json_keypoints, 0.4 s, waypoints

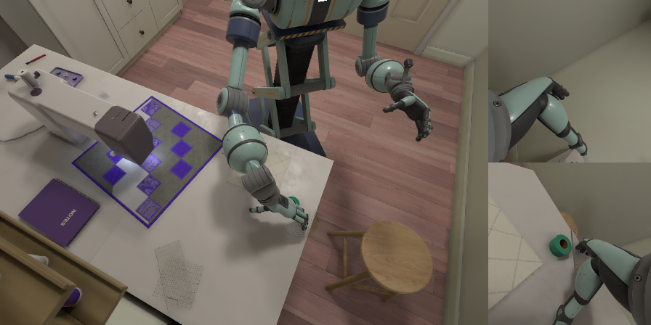R 692 -315 13, 16 -22 -96, 42 90 -14, 96, tips 15 -37 106, 21 129 107, 4 130 109, -12 130 105. L 566 98 215, 49 -86 13, -87 -50 -2, 96, tips 15 12 123, 21 -106 124, 4 -106 125, -13 -107 122. Camera 867 -471 794, -45 12 -89, 26 96 0
{"right": {"points": [673.2, -289.1, 128.8, 667.8, -367.6, 21.2, 716.4, -263.4, 5.3], "thumb": [14.7, -36.5, 106.2], "index": [20.8, 129.5, 106.6], "middle": [4.4, 129.9, 108.7], "ring": [-12.1, 130.5, 104.6]}, "left": {"points": [506.8, 201.0, 198.5, 515.8, 68.9, 213.7, 616.3, 126.9, 215.7], "thumb": [15.0, 12.0, 123.1], "index": [21.1, -105.6, 124.2], "middle": [4.0, -106.2, 125.3], "ring": [-12.6, -106.9, 121.5]}}

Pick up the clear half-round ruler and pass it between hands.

{"right": {"points": [670.1, -285.9, 124.2, 671.9, -366.1, 17.7, 708.7, -257.5, -0.2], "thumb": [13.9, -35.9, 106.5], "index": [22.8, 126.4, 109.7], "middle": [5.4, 129.9, 108.6], "ring": [-12.1, 130.6, 104.5]}, "left": {"points": [507.5, 200.7, 197.8, 516.5, 68.6, 213.0, 616.9, 126.5, 215.0]}}
